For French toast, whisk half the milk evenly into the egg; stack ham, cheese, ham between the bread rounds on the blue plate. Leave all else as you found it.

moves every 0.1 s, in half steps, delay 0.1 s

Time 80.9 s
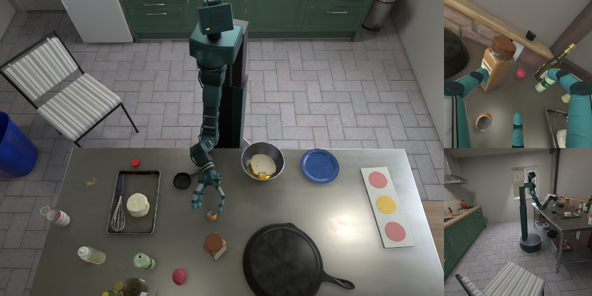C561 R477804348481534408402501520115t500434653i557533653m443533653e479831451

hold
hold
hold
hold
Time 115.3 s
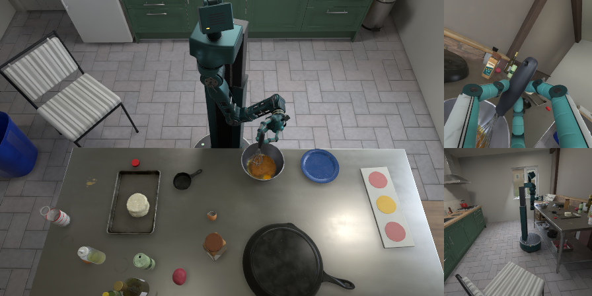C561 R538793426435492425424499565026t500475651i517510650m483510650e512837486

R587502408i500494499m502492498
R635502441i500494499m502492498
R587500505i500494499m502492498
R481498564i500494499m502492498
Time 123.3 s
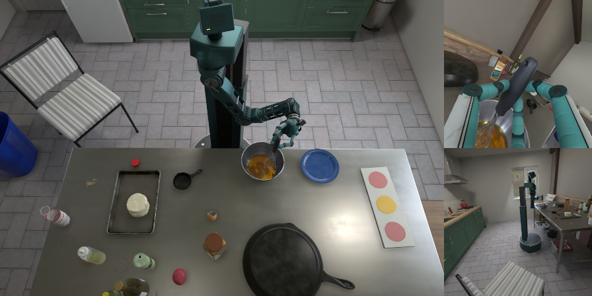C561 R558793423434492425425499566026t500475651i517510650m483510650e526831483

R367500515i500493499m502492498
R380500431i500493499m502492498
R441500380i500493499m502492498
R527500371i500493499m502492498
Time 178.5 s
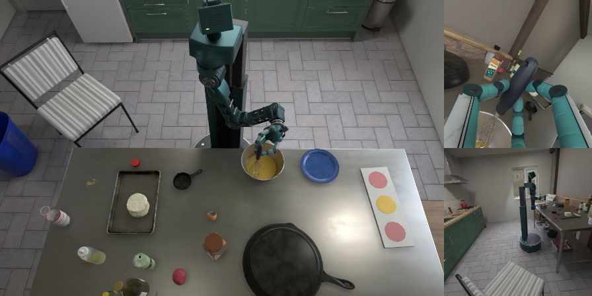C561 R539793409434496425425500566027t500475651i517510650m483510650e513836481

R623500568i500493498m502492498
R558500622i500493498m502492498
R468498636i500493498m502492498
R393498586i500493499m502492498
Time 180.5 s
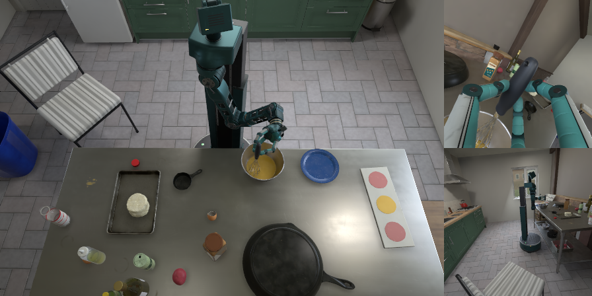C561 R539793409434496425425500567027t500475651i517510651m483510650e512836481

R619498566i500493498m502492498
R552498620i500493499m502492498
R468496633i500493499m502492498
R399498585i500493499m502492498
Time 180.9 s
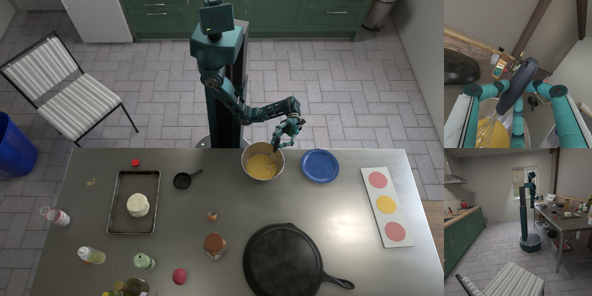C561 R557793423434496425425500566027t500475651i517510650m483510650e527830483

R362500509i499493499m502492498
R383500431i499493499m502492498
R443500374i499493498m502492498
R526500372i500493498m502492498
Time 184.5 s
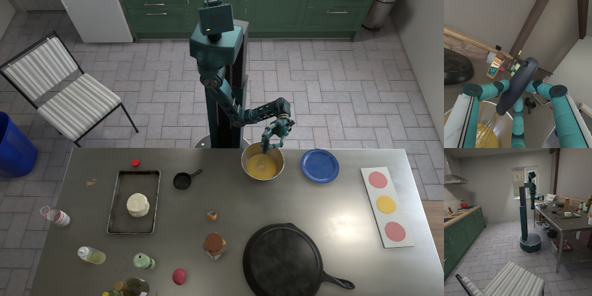C561 R546793418434496425425500566027t500475651i517510650m483510650e518834483

Ri500493499m502492498
R500500496i500493499m502492498
R502502494i499493499m502492498
Ri499493498m502492498
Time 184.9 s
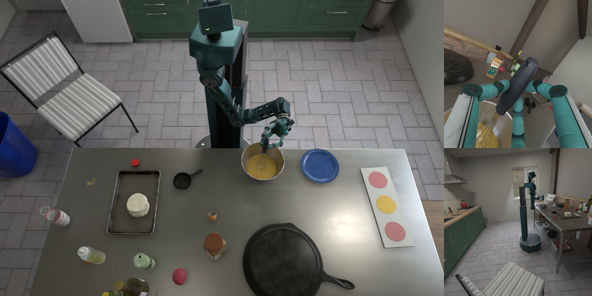C561 R546793418434496425425500566027t500475651i517510650m483510650e518834483

Ri499493498m502492498
Ri500493498m502492498
Ri500493499m502492498
Ri500493499m502492498
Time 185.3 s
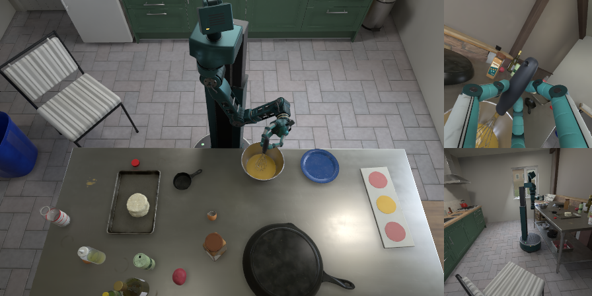C561 R546793418434496425425500566027t500475651i517510650m483510650e518834483

Ri500493499m502492498
Ri499493498m502492498
Ri499493498m502492498
Ri499493498m502492498
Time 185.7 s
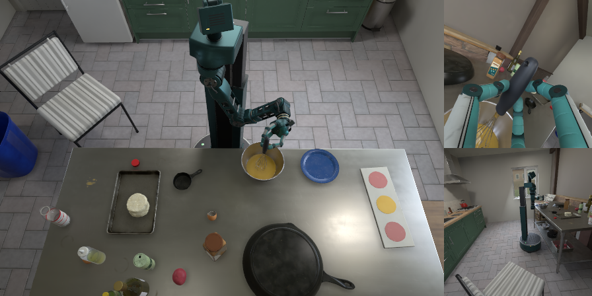C561 R546793418434496425425500566027t500475651i517510650m483510650e518834483

Ri500493499m502492498
Ri500493499m502492498
Ri500493499m502492498
Ri499493498m502492498
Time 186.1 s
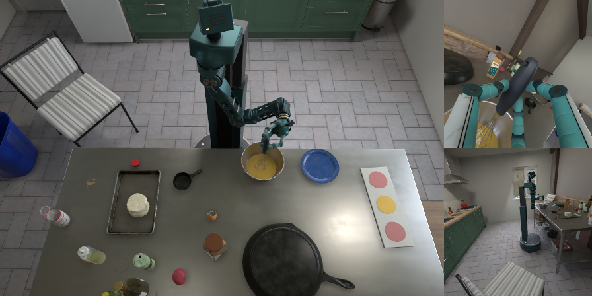C561 R546793418434496425425500566027t500475651i517510650m483510650e518834483

Ri499493498m502492498
Ri499493498m502492498
Ri500493499m502492498
Ri500493499m502492498
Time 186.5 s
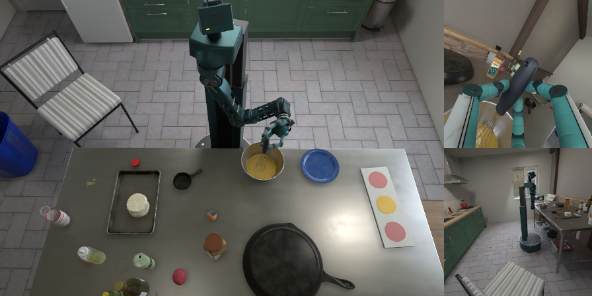C561 R546793418434496425425500566027t500475651i517510650m483510650e518834483

Ri500493499m502492498
Ri499493498m502492498
Ri499493498m502492498
Ri499493498m502492498
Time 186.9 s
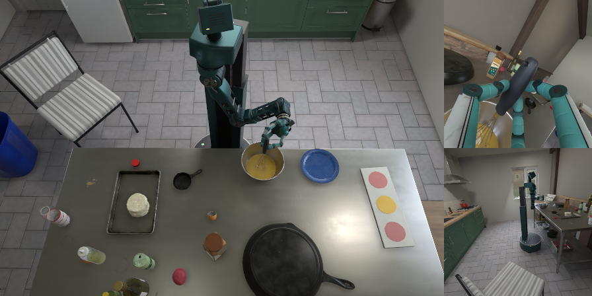C561 R546793418434496425425500566027t500475651i517510650m483510650e518834483

Ri500493499m502492498
Ri500493499m502492498
Ri500493499m502492498
Ri499493498m502492498
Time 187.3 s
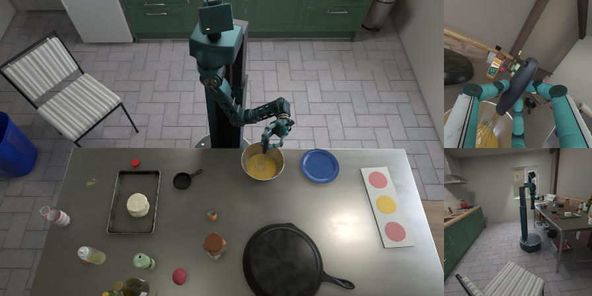C561 R546793418434496425425500566027t500475651i517510650m483510650e518834483

Ri499493498m502492498
Ri499493498m502492498
Ri500493499m502492498
Ri500493499m502492498
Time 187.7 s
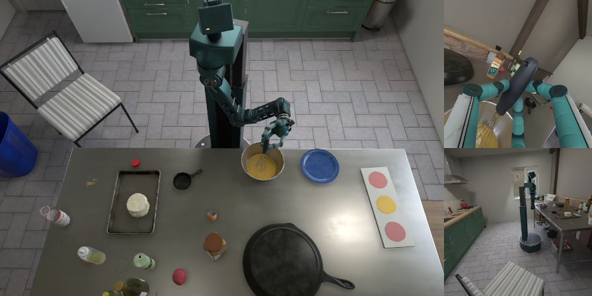C561 R546793418434496425425500566027t500475651i517510650m483510650e518834483

Ri500493499m502492498
Ri499493499m502492498
Ri499493498m502492498
Ri499493498m502492498
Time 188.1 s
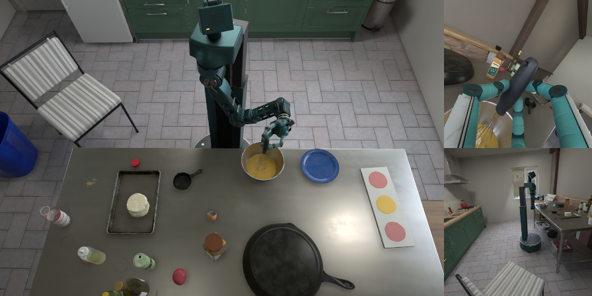C561 R546793418434496425425500566027t500475651i517510650m483510650e518834483

Ri500493498m502492498
Ri500493499m502492498
Ri500493499m502492498
Ri500493499m502492498
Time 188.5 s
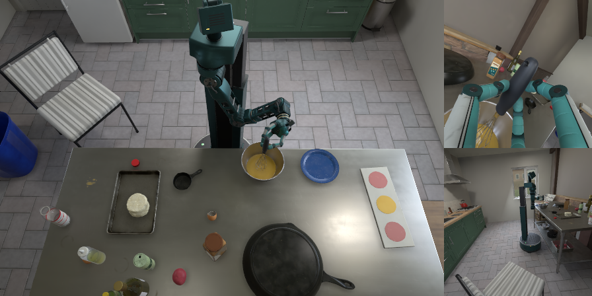C561 R546793418434496425425500566027t500475651i517510650m483510650e518834483

Ri499493498m502492498
Ri499493498m502492498
Ri499493498m502492498
Ri500493499m502492498
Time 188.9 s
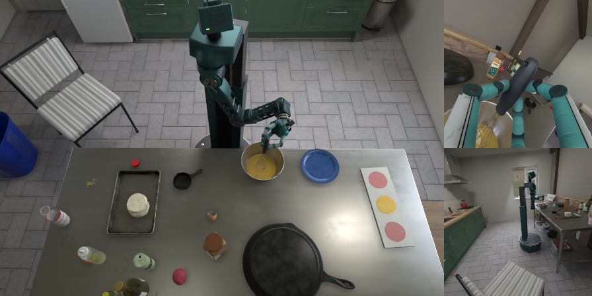C561 R546793418434496425425500566027t500475651i517510650m483510650e518834483

Ri500493499m502492498
Ri500493499m502492498
Ri499493498m502492498
Ri499493498m502492498
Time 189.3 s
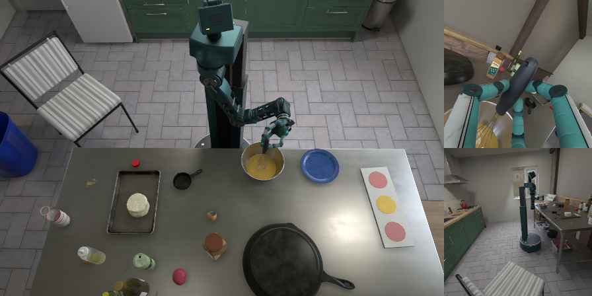C561 R546793418434496425425500566027t500475651i517510650m483510650e518834483

Ri499493498m502492498
Ri500493499m502492498
Ri500493499m502492498
Ri500493499m502492498
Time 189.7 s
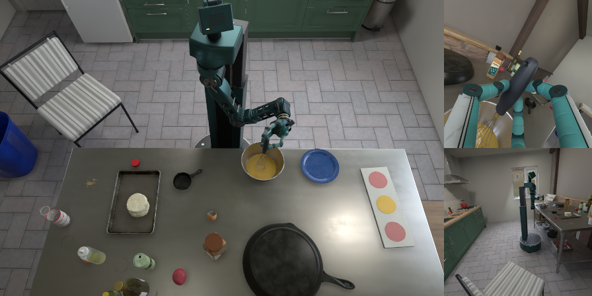C561 R546793418434496425425500566027t500475651i517510650m483510650e518834483

Ri499493498m502492498
Ri499493498m502492498
Ri499493498m502492498
Ri500493499m502492498
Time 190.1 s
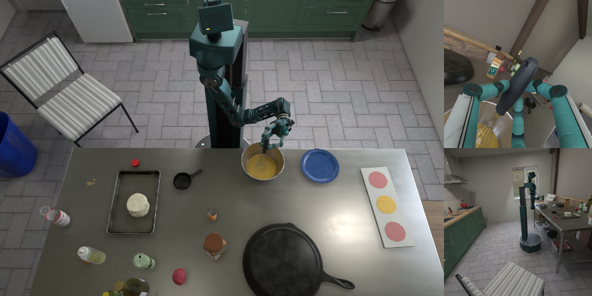C561 R546793418434496425425500566027t500475651i517510650m483510650e518834483

Ri500493499m502492498
Ri500493499m502492498
Ri499493499m502492498
Ri499493498m502492498
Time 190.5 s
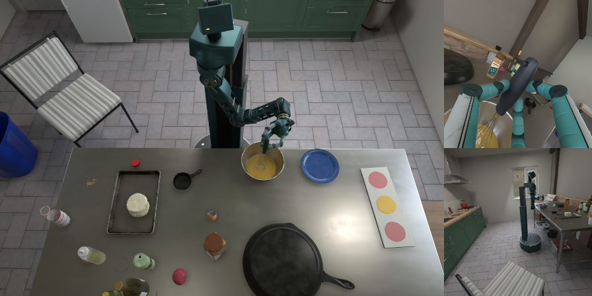C561 R546793418434496425425500566027t500475651i517510650m483510650e518834483

Ri499493498m502492498
Ri500493498m502492498
R511500476i500493499m502492498
R533500429i500493499m502492498
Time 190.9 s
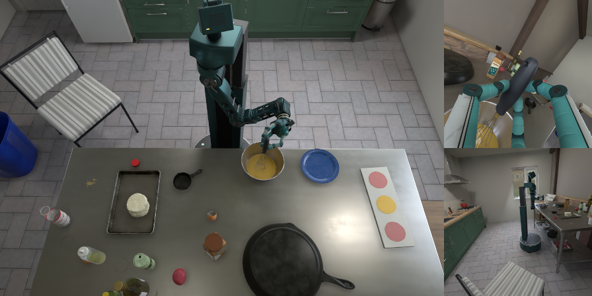C561 R546793418434496425425500566027t500475651i517510650m483510650e518834483

R537498438i500493499m502492498
R516500527i499493498m502492498
R474500604i499493498m502492498
R416498617i499493498m502492498
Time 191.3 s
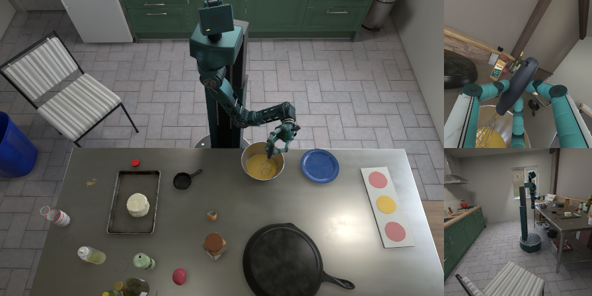C561 R551794415434496425425500566027t500475651i517510650m483510650e523832480

R410498556i500493499m502492498
R468500456i500493499m502492498
R550500399i500493499m502492498
R616502410i499493499m502492498
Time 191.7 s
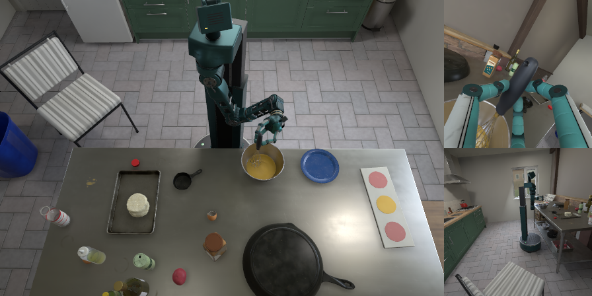C561 R540793420434496425425500566027t500475651i517510650m483510650e513837485

R601500474i499493499m502492498
R513498554i499493498m502492498
R419498583i500493498m502492498
R364498551i500493498m502492498
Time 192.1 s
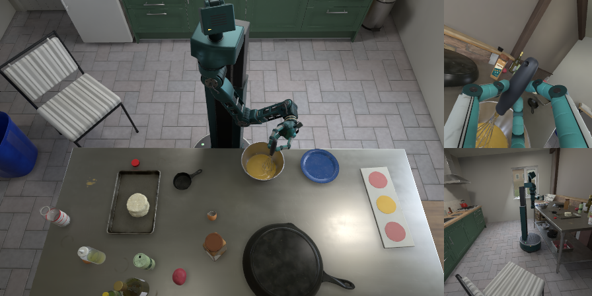C561 R552793419434496425425500566026t500475651i517510650m483510650e524832482

R396498493i500493499m502492498
R503500447i500493499m502492498
R600502447i500493499m502492498
R646500490i499493498m502492497
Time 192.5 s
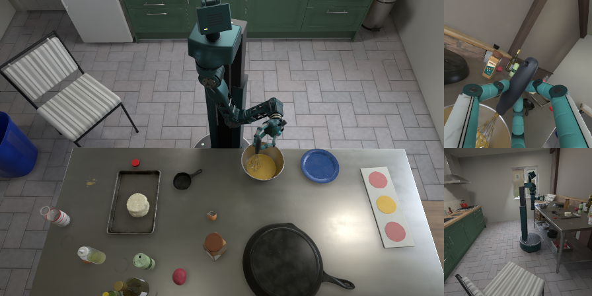C561 R540793416434496425425500566027t500475651i517510650m483510650e512837484

R596498535i499493498m502492497
R481498552i500493499m502492498
R386498523i500493499m501492498
R356498466i500493499m501492498
